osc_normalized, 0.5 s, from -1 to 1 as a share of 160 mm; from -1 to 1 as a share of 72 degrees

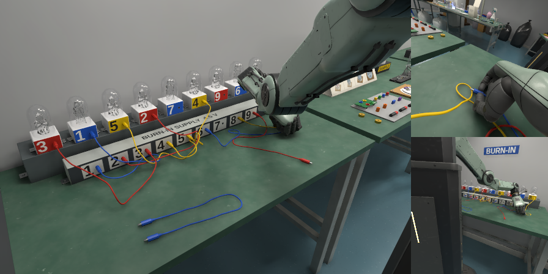R 242 -608 -4, -11 -34 -93, -95 31 0, 0, tips 22 43 127, 25 67 129, 8 53 82, -13 48 73. Base. Camera 146 427 554, 33 -79 -51, -92 -39 0

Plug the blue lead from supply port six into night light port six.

[0.002, 0.000, 0.064, 0.000, 0.000, 0.000, 1.00, 0.007, 0.061, -0.029, 0.014, -0.064, -0.032, 0.000, 0.004, -0.028, 0.000, 0.010, -0.025, 0.000, 0.000, 0.000]
